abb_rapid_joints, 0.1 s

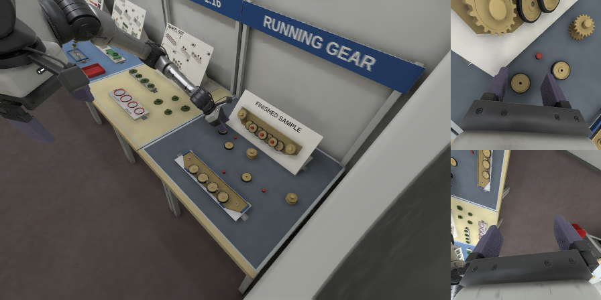R joints 109 11 -84 86 -72 97 46, 495 38 537, 2 6 -100, 51 -86 -5, 94. L joints -28 46 12 101 16 -48 -129, 348 603 57, 52 39 -76, 61 -80 0, 61. Torso joints 460. Base. Camera 894 21 799, -44 48 -76, 70 71 5
T_ROB_R: MoveAbsJ [108.8,11.3,-84.3,85.7,-72.1,96.7,46.4], vmax, fine, tool0;
T_ROB_R: g_MoveTo 94.0;
T_ROB_L: MoveAbsJ [-28.2,45.9,12.3,100.6,16.5,-48.0,-128.5], vmax, fine, tool0;
T_ROB_L: g_MoveTo 61.5;
Set_torso [459.8];
Set_base [0.0,0.0,0.0];

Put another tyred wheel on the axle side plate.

T_ROB_L: MoveAbsJ [-28.3,46.0,12.3,99.7,16.1,-47.5,-128.5], vmax, fine, tool0;
Set_base [-0.1,0.0,0.0];
